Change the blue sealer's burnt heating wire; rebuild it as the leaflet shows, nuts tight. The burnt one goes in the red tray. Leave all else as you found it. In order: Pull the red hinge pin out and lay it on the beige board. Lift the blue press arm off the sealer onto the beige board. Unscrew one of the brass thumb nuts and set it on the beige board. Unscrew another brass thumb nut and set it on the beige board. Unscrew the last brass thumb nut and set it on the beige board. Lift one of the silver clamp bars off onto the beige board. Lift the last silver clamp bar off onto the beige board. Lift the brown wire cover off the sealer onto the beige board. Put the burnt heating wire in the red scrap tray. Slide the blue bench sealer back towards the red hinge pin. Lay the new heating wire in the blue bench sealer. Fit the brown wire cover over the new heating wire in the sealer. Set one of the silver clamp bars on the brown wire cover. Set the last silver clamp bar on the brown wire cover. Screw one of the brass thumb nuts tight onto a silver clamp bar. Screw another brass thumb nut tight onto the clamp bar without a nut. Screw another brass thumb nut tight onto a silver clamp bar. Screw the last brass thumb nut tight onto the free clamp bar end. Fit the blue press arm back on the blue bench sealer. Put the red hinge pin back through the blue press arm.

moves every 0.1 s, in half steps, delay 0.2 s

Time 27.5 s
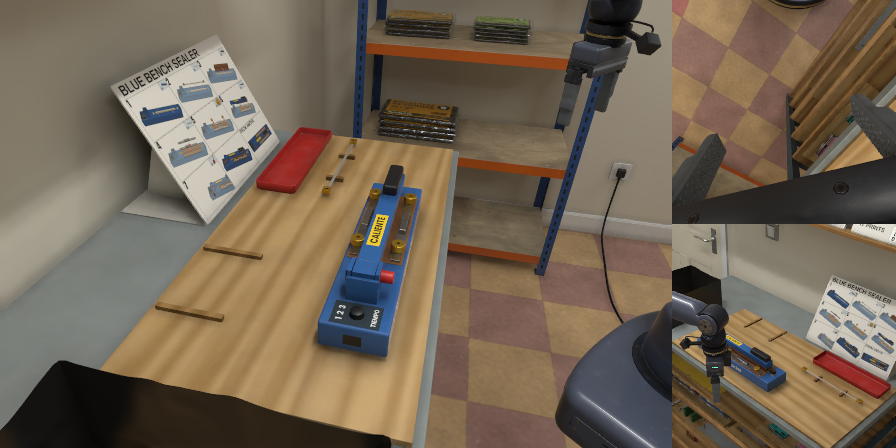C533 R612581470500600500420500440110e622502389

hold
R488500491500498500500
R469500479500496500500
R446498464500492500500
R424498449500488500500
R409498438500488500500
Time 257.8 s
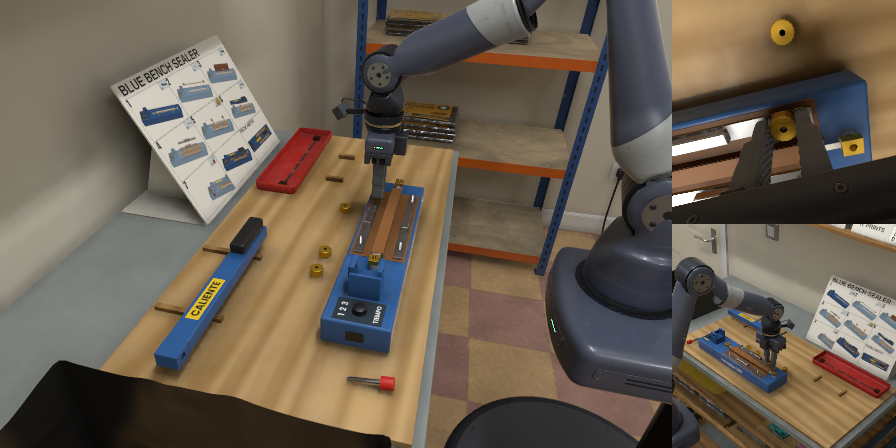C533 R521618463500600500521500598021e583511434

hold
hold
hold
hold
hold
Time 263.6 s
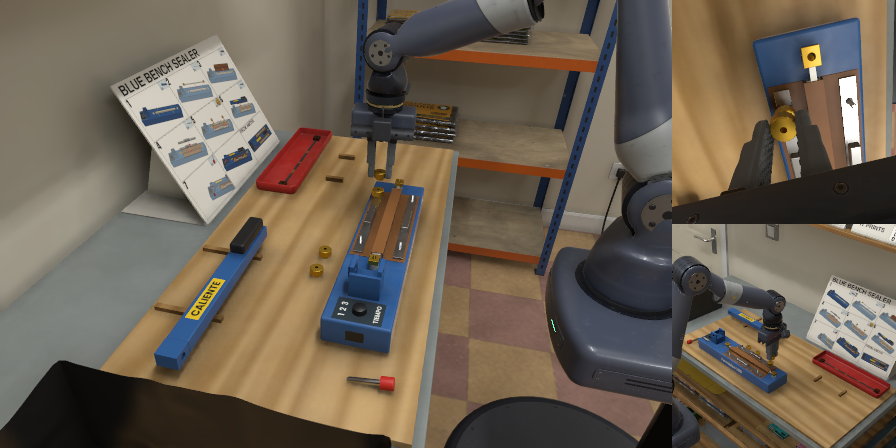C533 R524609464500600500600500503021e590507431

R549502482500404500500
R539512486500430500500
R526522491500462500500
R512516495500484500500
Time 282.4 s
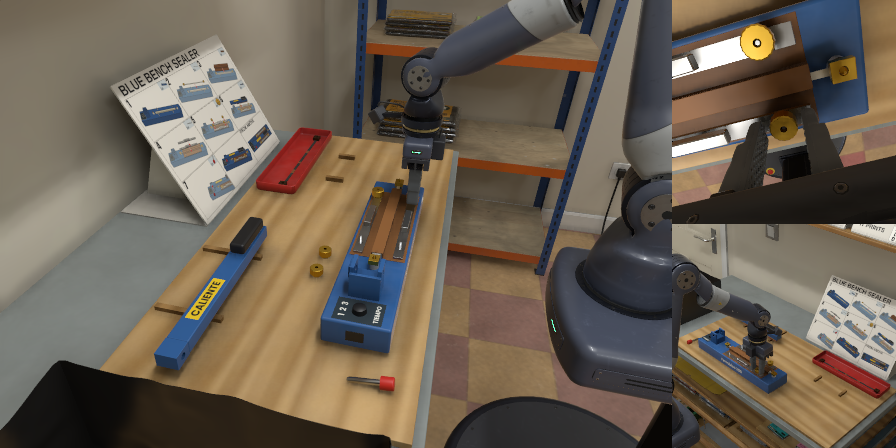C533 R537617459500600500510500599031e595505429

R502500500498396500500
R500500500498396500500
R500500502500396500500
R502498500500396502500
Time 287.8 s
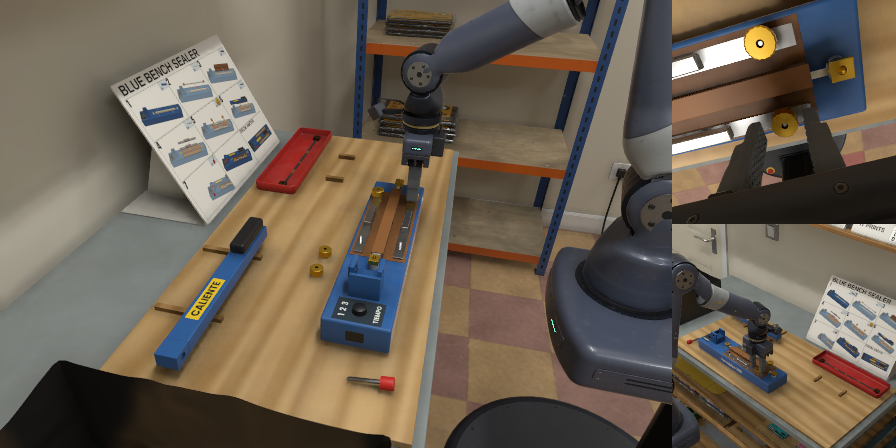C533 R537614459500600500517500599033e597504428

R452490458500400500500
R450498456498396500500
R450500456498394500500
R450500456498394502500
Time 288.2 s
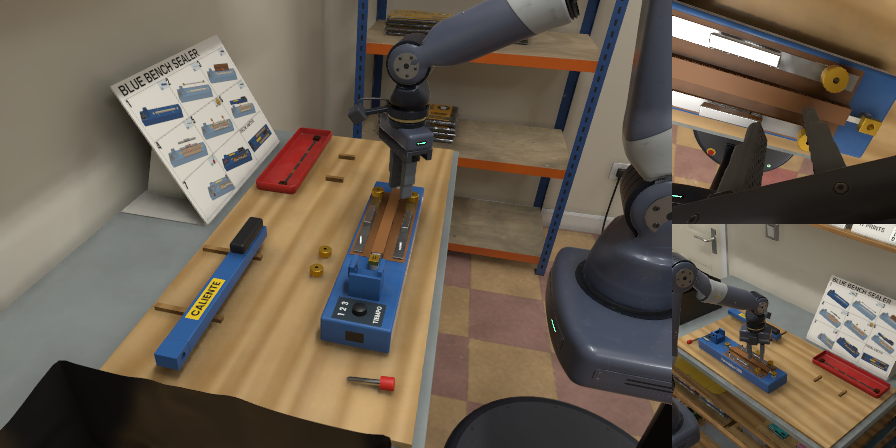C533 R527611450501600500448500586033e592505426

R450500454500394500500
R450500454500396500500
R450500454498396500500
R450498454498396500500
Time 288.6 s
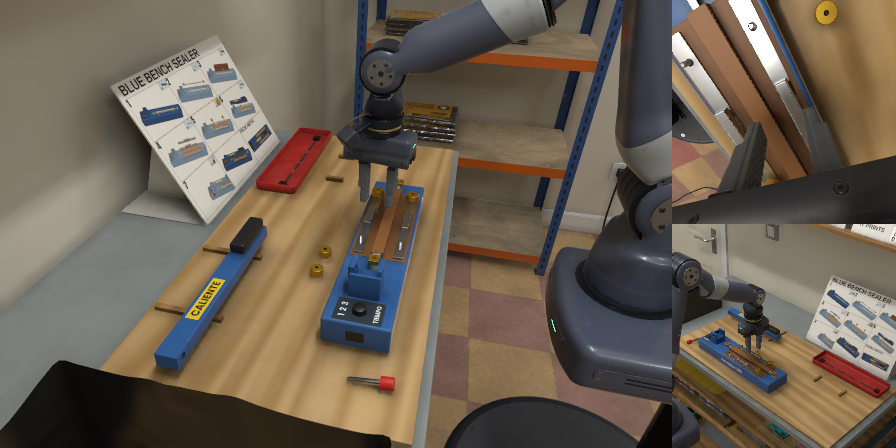C533 R514611439501600501401501512033e585508424

R452498456498396502500
R452500456498396502500
R452506456500398500500
R452512456500394500500
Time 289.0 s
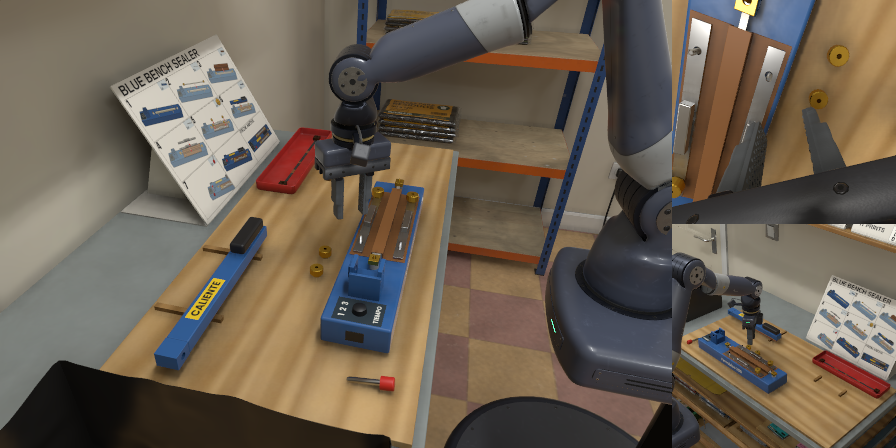C533 R504611431500600500416500446033e578512421

R456524460498394500500
R463534468498400502500
R477540479500430502500
R490538490500462502500
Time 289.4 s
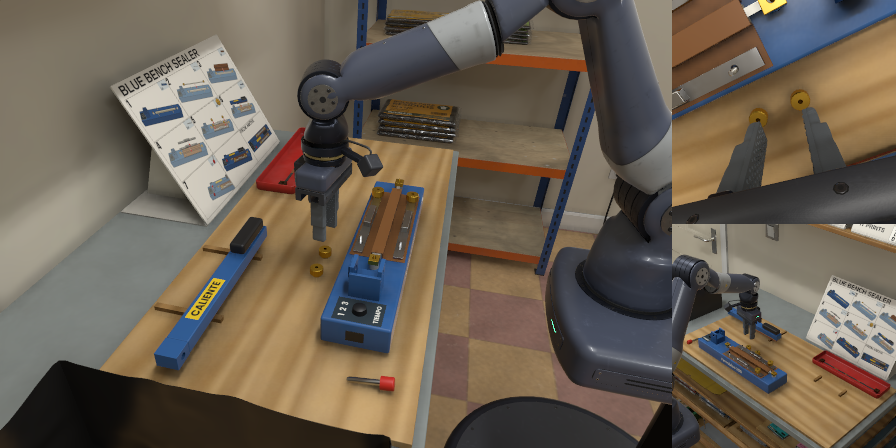C533 R494616422500600500479500402033e568518418

R498522496500484500500
R502506500
hold
hold
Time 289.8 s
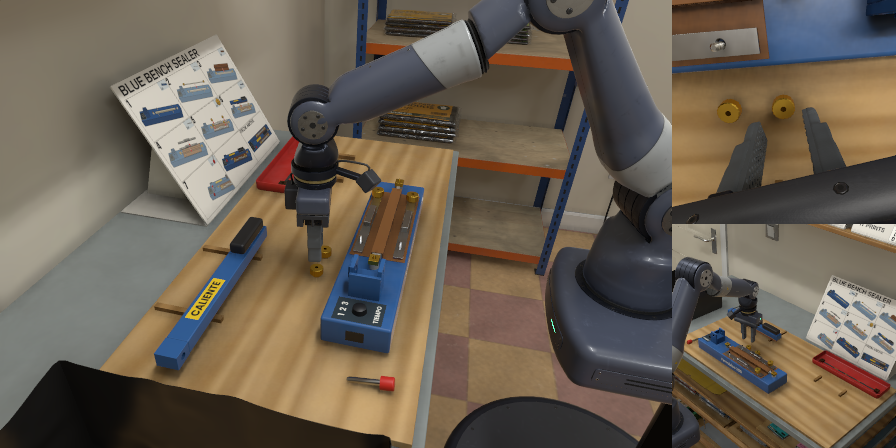C533 R493622420500600501496501400033e565520417

hold
hold
R502498502
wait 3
R502512502
R502528502
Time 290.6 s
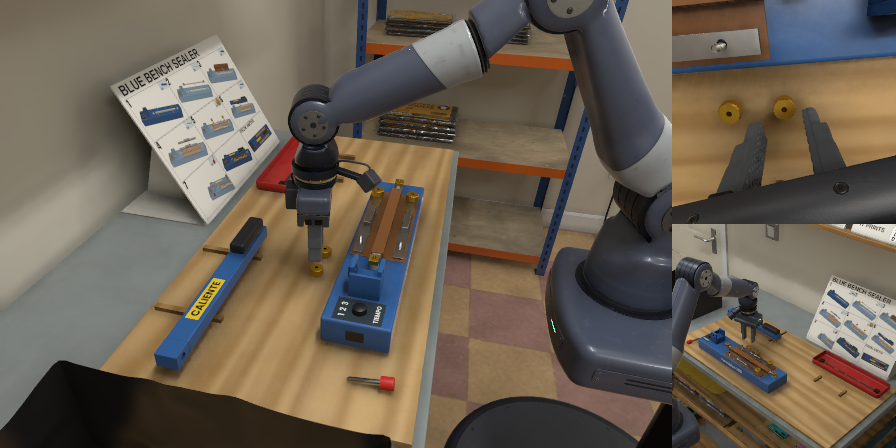C533 R493622421500600500496501400033e565520417

R502534500
R502532500
R504528500
R502520502
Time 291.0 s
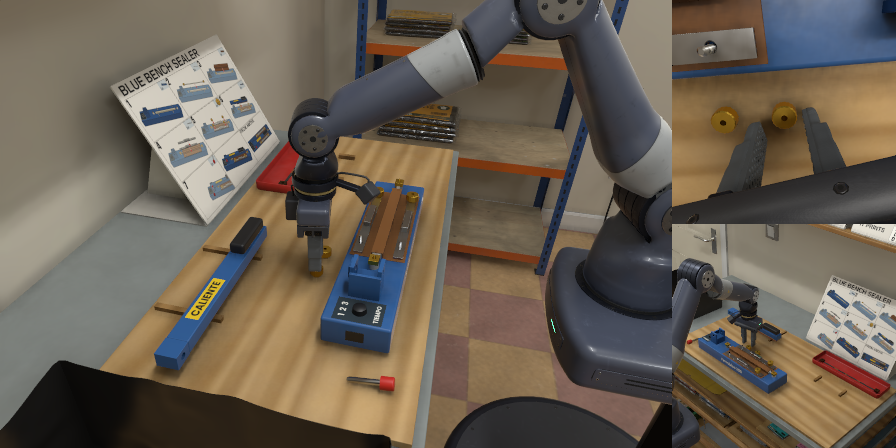C533 R493629421500600500496501400033e562522417

R502510502
hold
R502498500
R502498500498500500478
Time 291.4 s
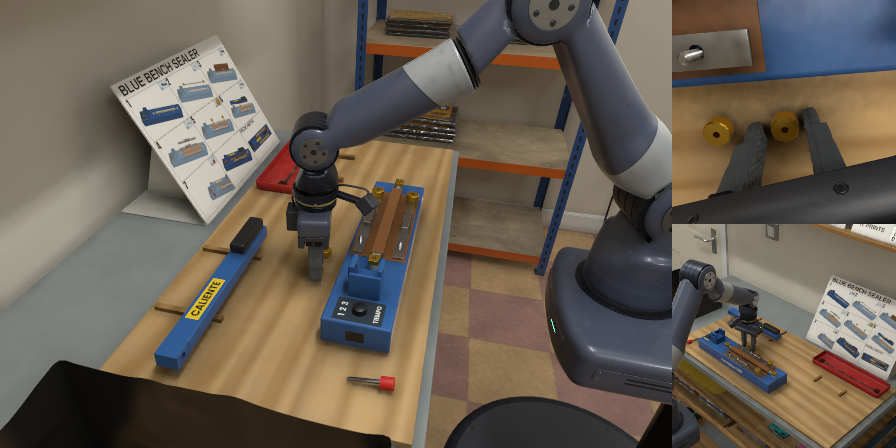C533 R493631421500600500496500400033e561524417

hold
hold
hold
hold
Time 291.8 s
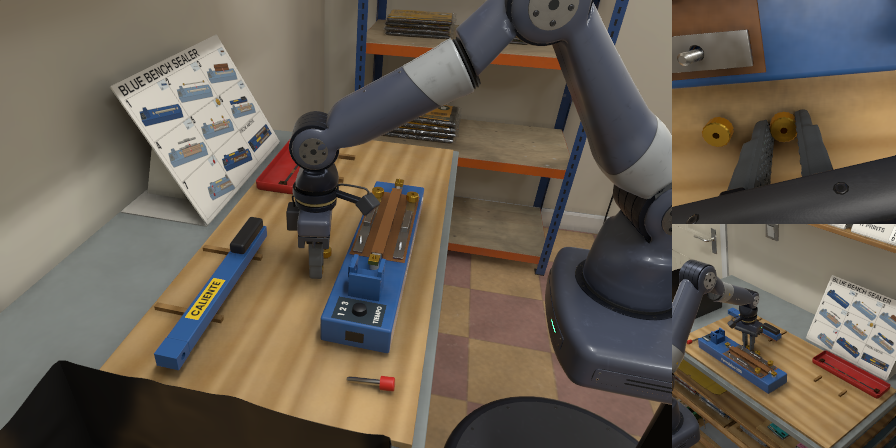C533 R493631421500600500496500400021e561524417

hold
R502480500500492502500
R502460500500478502500
R502448502500448500500
R506446502500416498500
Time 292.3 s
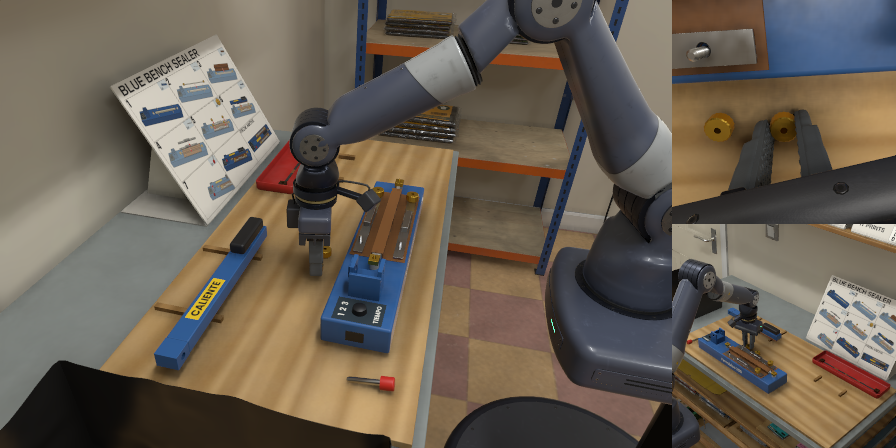C533 R493626421500600500509500400021e563522417

R514446501500400500500
R524448501500396500500
R536456500500398500500
R544466502500398500500
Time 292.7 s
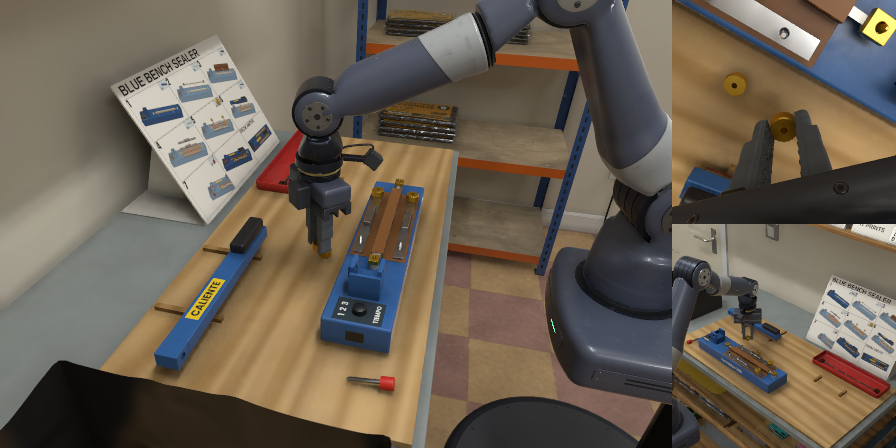C533 R495616421500600500568500426021e569517417

R548474502500398500500
R552480502500398500500
R556486501500398500500
R556490501500398500500
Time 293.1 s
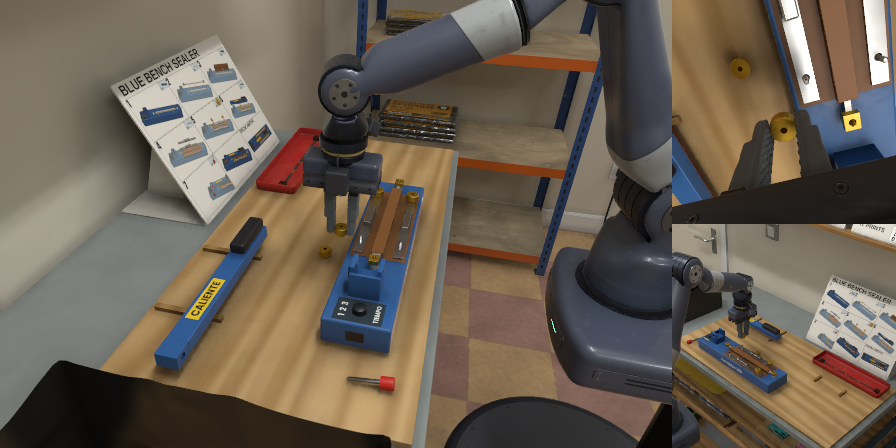C533 R506610421500600500600500495021e579511417

R554494502500398500500
R556498501500398500500
R556500501500398498500
R554502502500402498500
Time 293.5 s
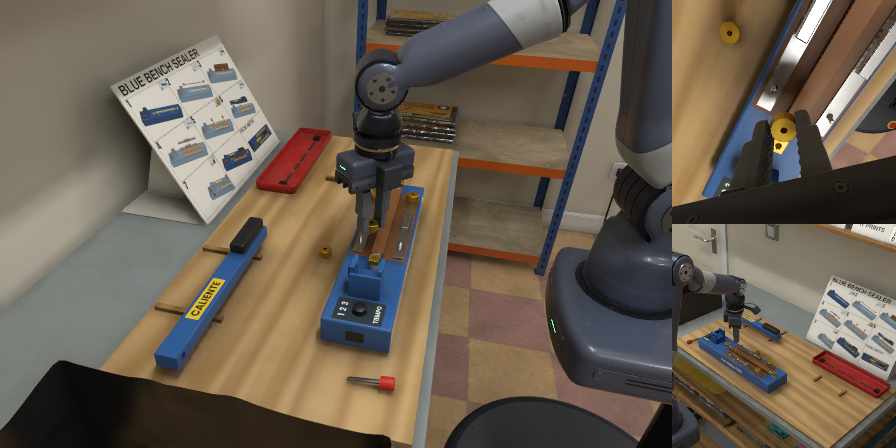C533 R518609421500600500574500567021e589506417

R542512502498432500500
R528520503498462500500
R512514501500484500500
hold
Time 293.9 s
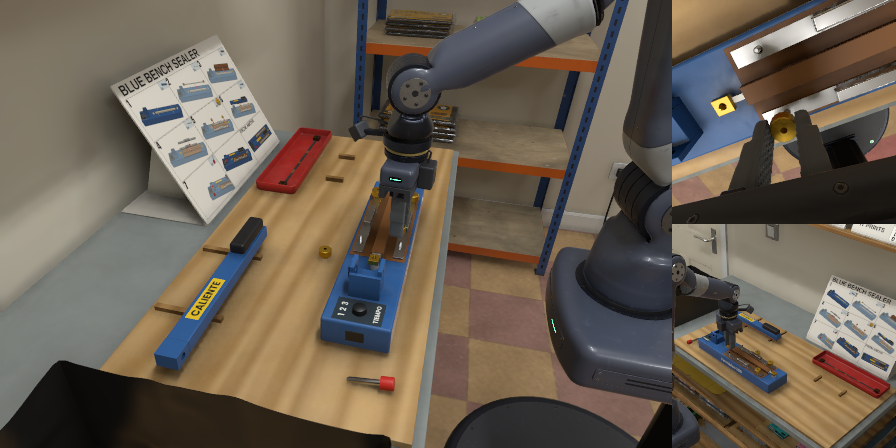C533 R527612421500600500529500596021e595504417

R502500500
R502500500500500500500
hold
R500508502
R500516502
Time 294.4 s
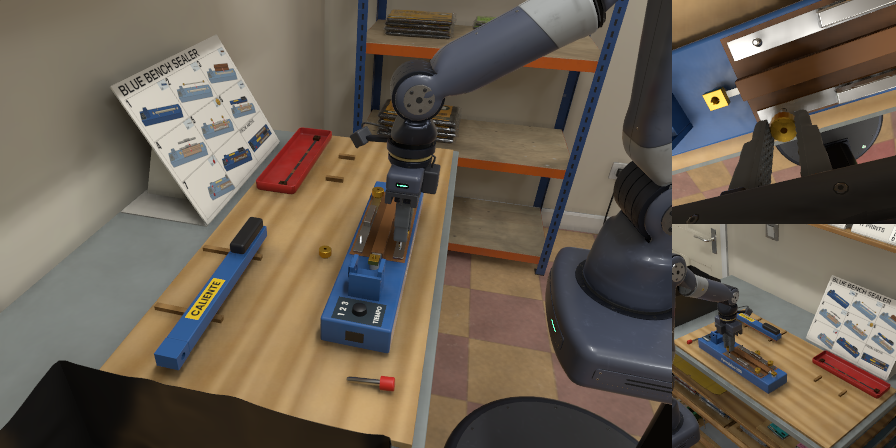C533 R527613421500600500528500596021e595504417

R500520500
R502520500
hold
R502502502
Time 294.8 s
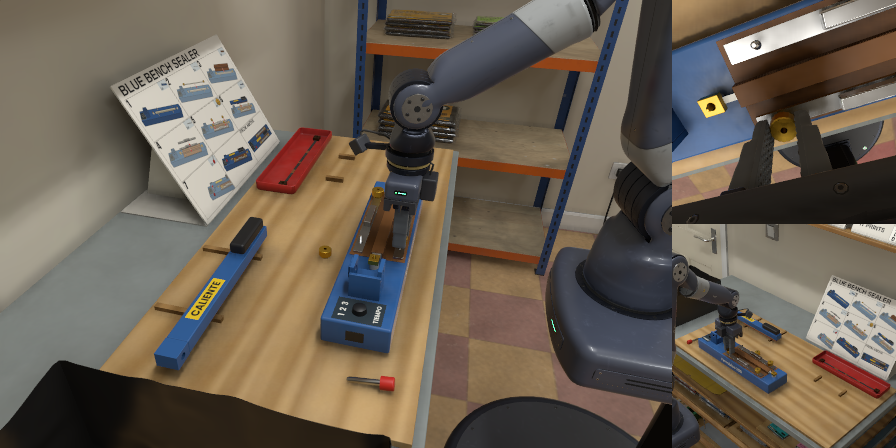C533 R527617421500600500528500596021e592505417

hold
hold
R502502502500550500500
R502502502500600500500
R502502502500616500500
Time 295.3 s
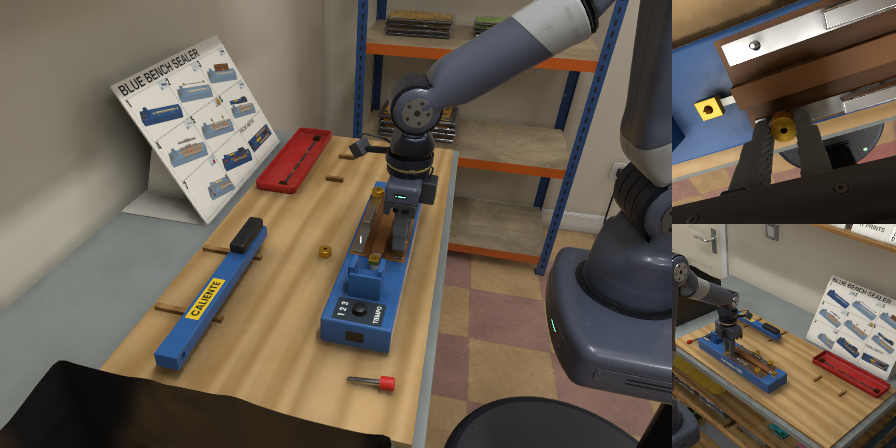C533 R527617421500600500542500591021e592505417

R502502502500618500500
R502502502500620500500
R502502502500620500500
R502502502500618500500
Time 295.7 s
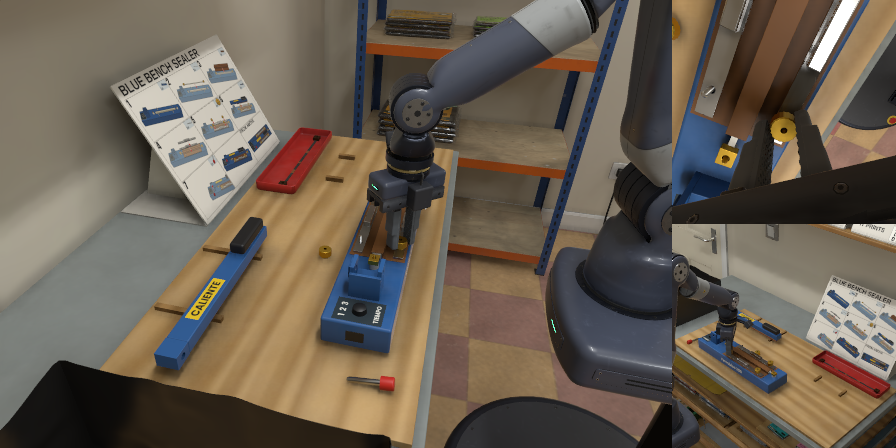C533 R527617421500600500597500524021e592505417

R502502502500618500500
R502502502500618500500
R502502502500618500500
R502502502500620500500
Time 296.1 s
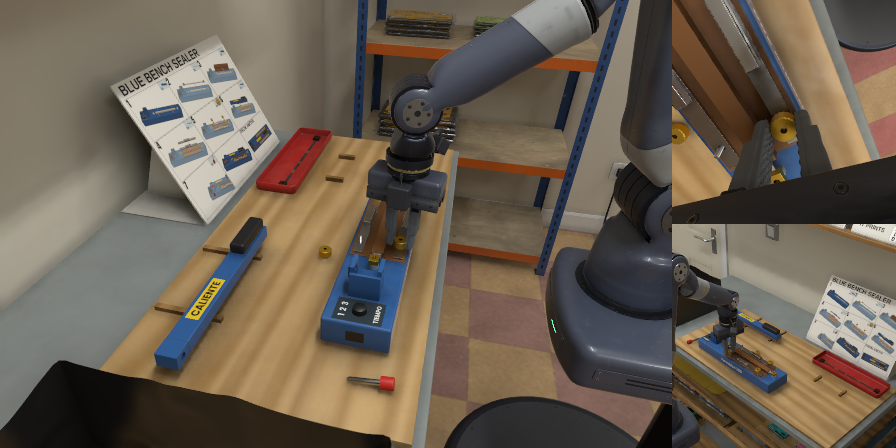C533 R527617421500600500580500440021e592505417

R502502502500618500500
R502502502500618500500
R502502502500620500500
R502502502500620500500
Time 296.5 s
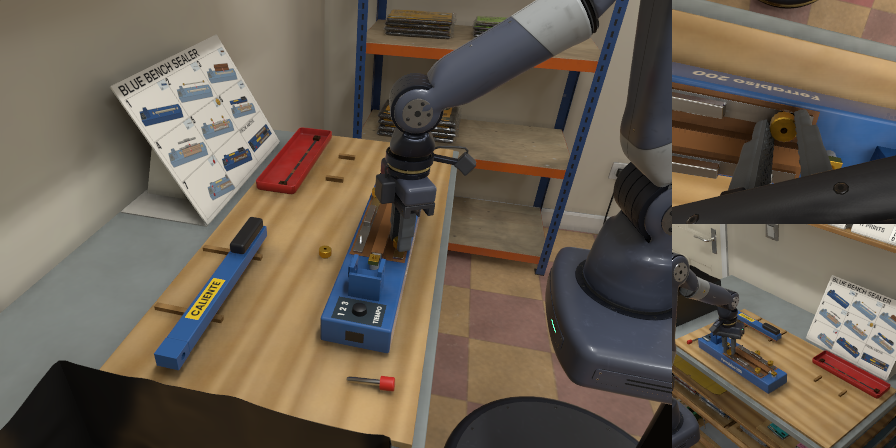C533 R527617421500600500492500400021e592505417

R502502502500620500500
R502502502500618500500
R502502500500620500500
R502502500500620500500
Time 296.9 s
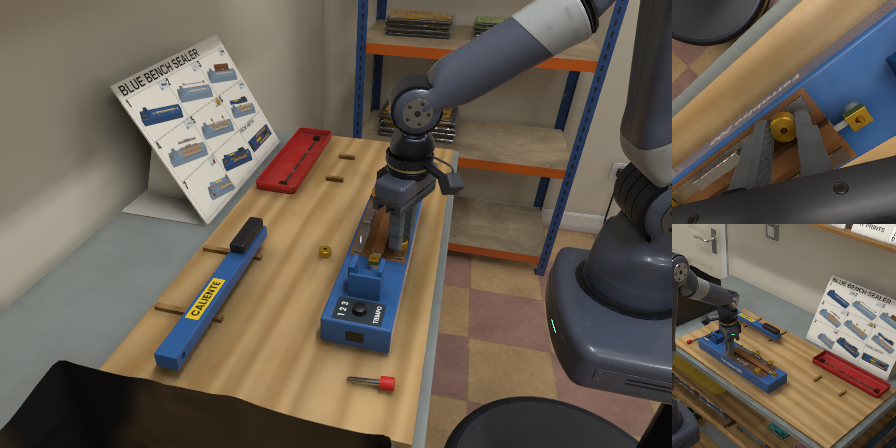C533 R527617421500600500424500435021e592505417

R502502500500620500500
R502502500500620500500
R502502500500618500500
R502502500500618500500
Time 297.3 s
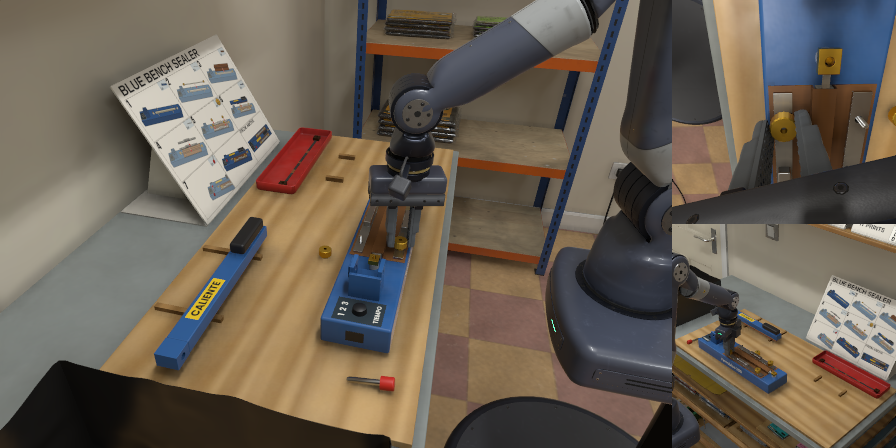C533 R527617421500600500402500519021e592505417

R502502500500618500500
R502502500500620500500
R502502500500612500500
R502502500500570500500
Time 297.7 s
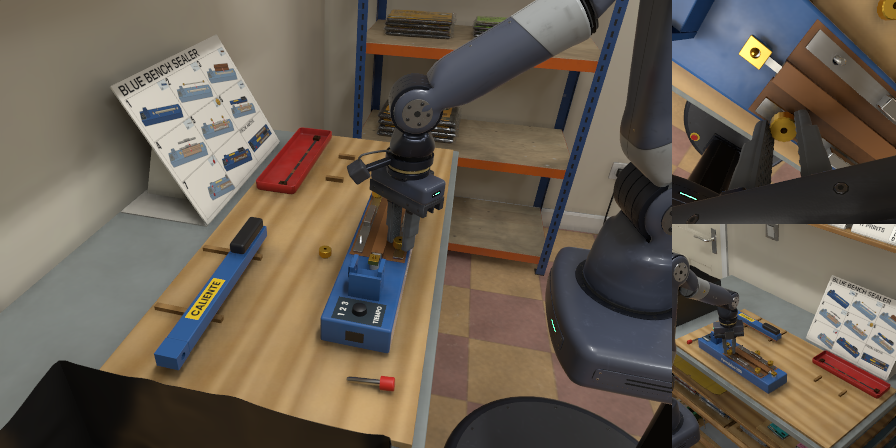C533 R527617421500600500453500588021e592505417

R502502502500526500500
hold
hold
R502502500500500500510
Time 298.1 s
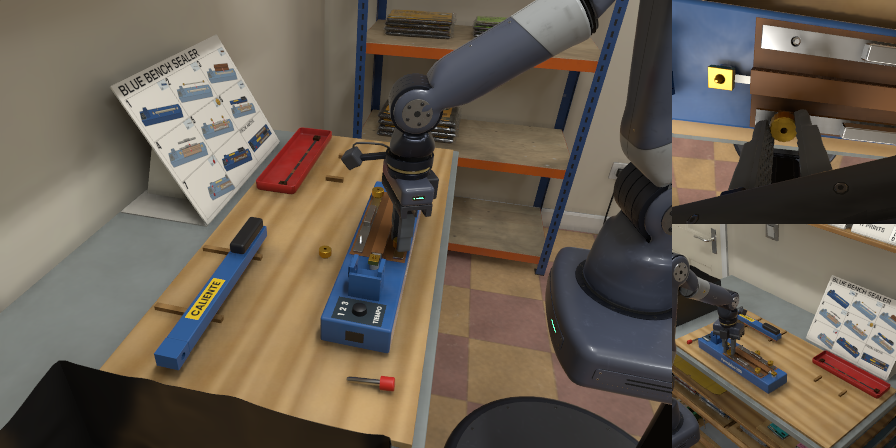C533 R527617421500600500483500599021e592505417

hold
hold
R500498502
R500496502500492500500
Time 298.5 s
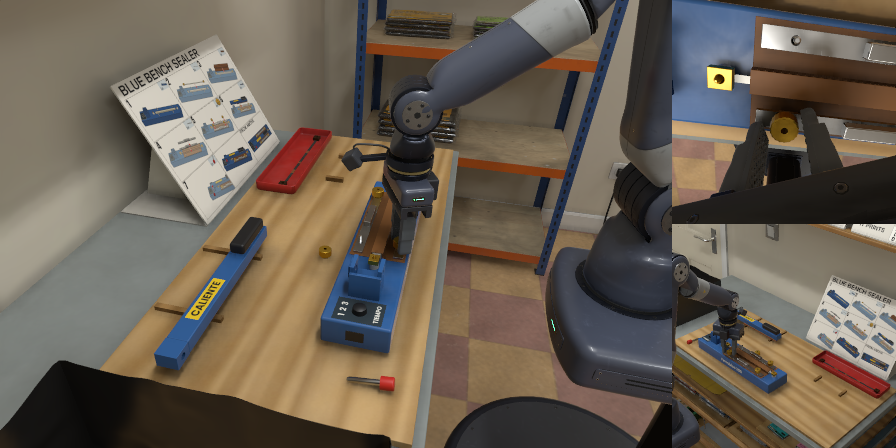C533 R527618421500600500483500599031e592505417

R502492502500450500500
R502490500500406500500
R502492500500386500500
R500496500498382500500
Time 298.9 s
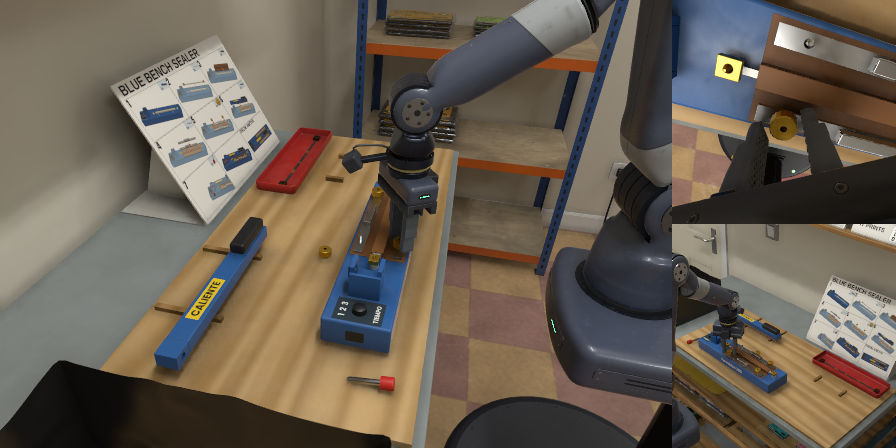C533 R527616421500600500449500586031e592505417

R500498502498382500500
R502500502500382500500
R502500502500382500500
R502500500500382500500
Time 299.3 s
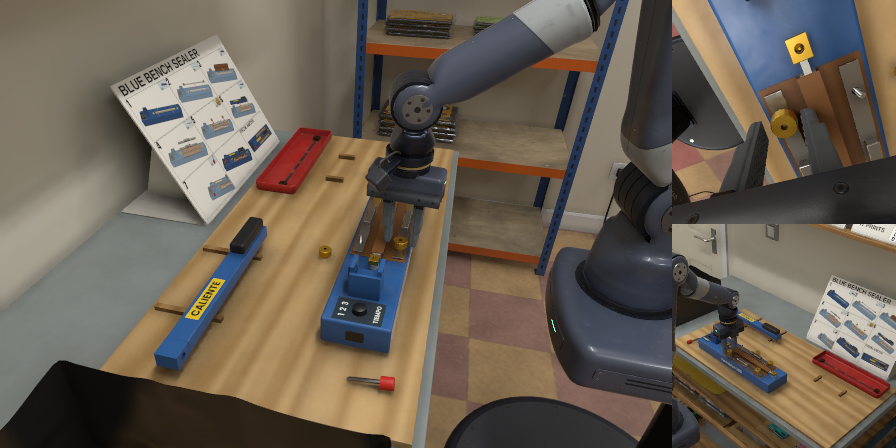C533 R527616421500600500401500513031e593505417

R500500500500384500500
R500500500500382500500
R502500502498382500500
R502498502498382500500
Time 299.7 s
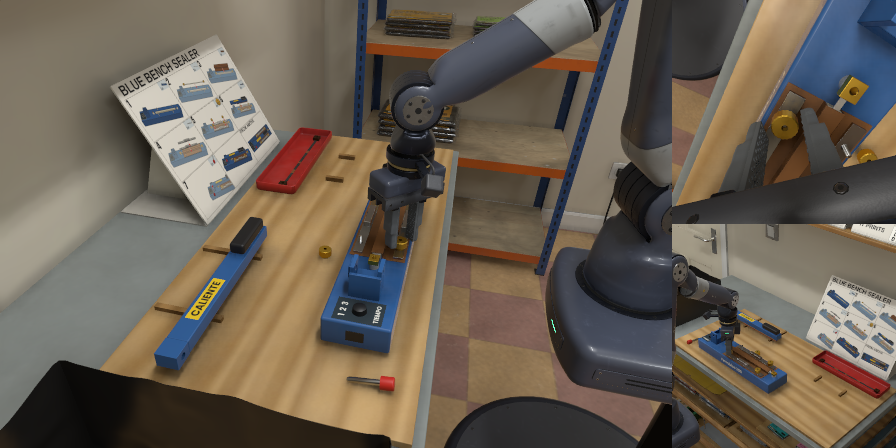C533 R527616421500600501427500431031e593505417

R502498502500384500500
R500500500500380500500
R500500500500382500500
R502498500500384500500
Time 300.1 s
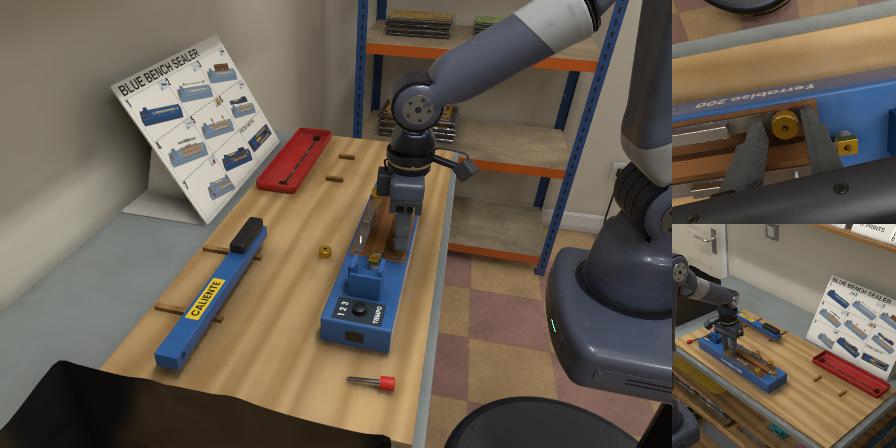C533 R527616421500600500510500400031e593505417

R502498502500384500500
R502500502500382500500
R502500500500382500500
R502500500498384500500
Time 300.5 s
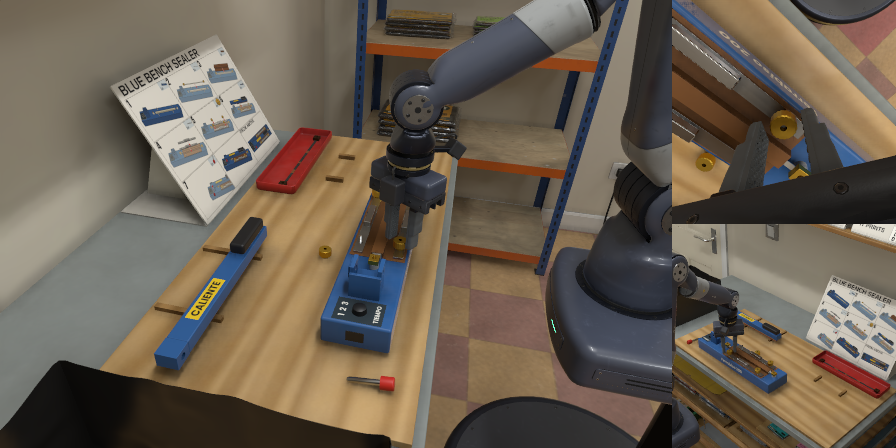C533 R527616421500600500584500445031e593505417

R500498502498384500500
R500498502500382500500
R502500500500382502500
R502500500500382502500
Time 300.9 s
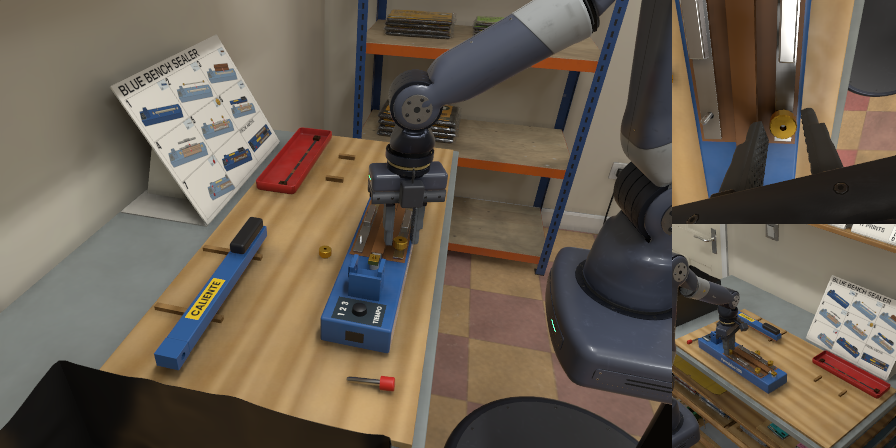C533 R527616421500600500595500531031e592505417

R502504502500384500500
R500508502500390500481
R500506502500432500500
hold
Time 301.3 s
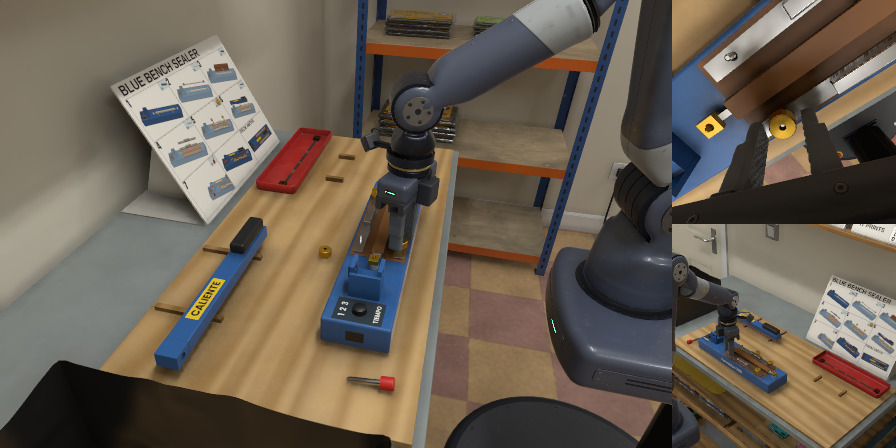C533 R527617421500600500538500593031e592505417

hold
R502498502500508500500
R502498502500550500500
R502498502500596500500
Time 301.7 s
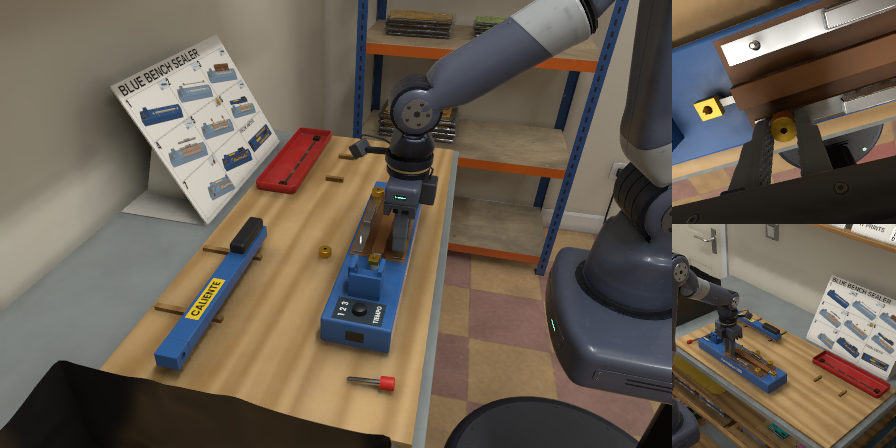C533 R527617421500600500530500595021e592505417

R502498502500614500500
R502498502500618500500
R502498502500618500500
R502498502500618500500
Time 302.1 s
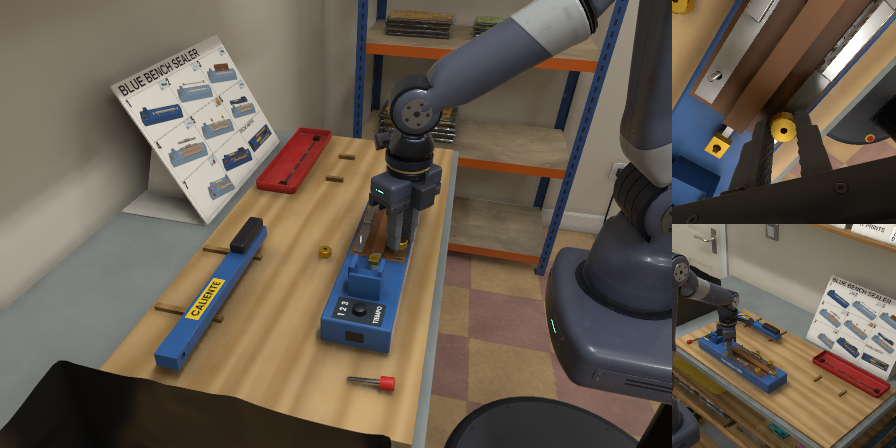C533 R527617421500600500589500545021e592505417

R502498502500618500500
R502498502500618500500
R502498502500618500500
R502498502500618500500
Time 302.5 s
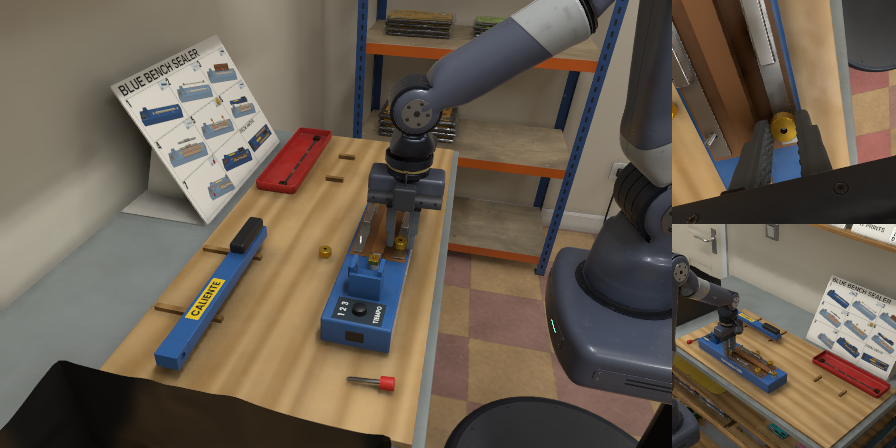C533 R527617421500600500591500459021e592505417

R504498502500618500500
R504498502500618500500
R504498502500618498500
R504498502500618498500
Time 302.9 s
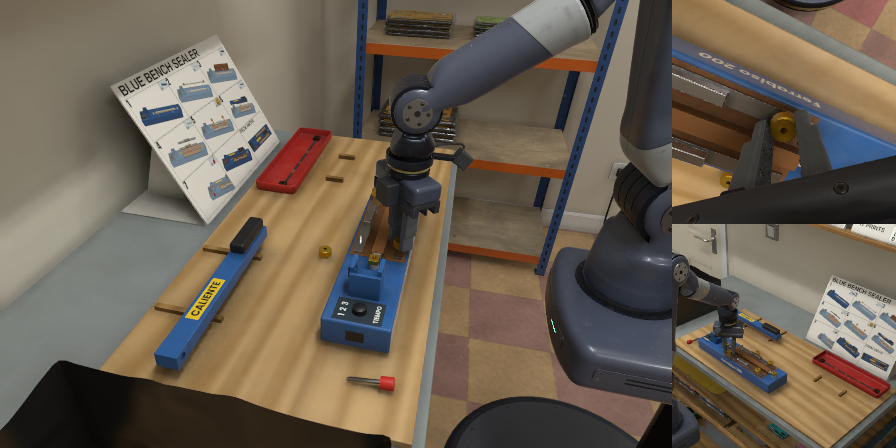C533 R527617421499600500525500403021e592505417

R504498502500618498500
R504498502500618500500
R504498500500618500500
R504498500500618498500
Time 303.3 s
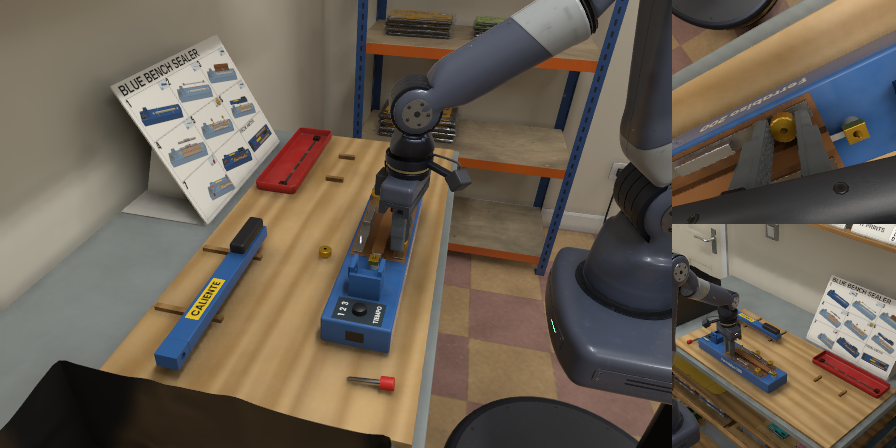C533 R527617421499600500440500420021e592505417

R504498500500618498500
R504498500500620500500
R502498500500616500500
R502498500500618500500
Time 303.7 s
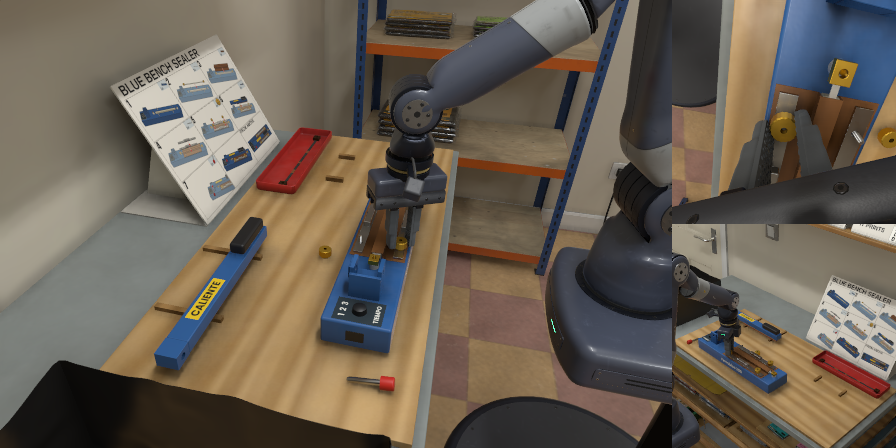C533 R527617421500600500400500497021e592505417

R502498500500616500500
R502498500500618500500
R502498500500618500500
R502498500500612500500
